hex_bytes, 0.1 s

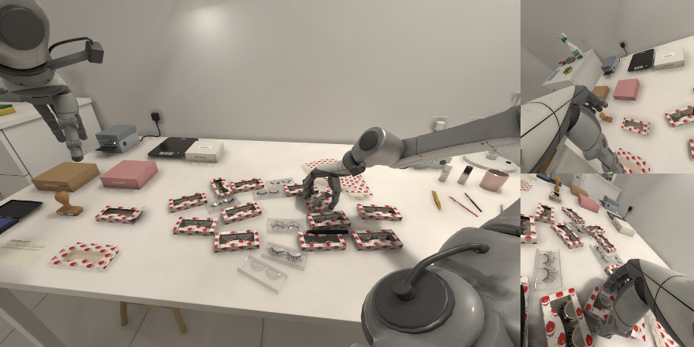R 181 412 530, -8 99 -8, -71 0 70, 64, tips 12 11 134, 25 91 135, 6 92 135, -11 92 131. L -364 171 403, 0 100 0, 63 0 -78, 104, tips 9 10 133, 25 -112 135, 6 -113 135, -11 -113 131. Camera 1190, 0 51 86, 100 0 0

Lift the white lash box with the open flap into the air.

7FF7F88298008008006048008008008008008008008008008008008007FF800800800800800000800800800800800800800800800800800800
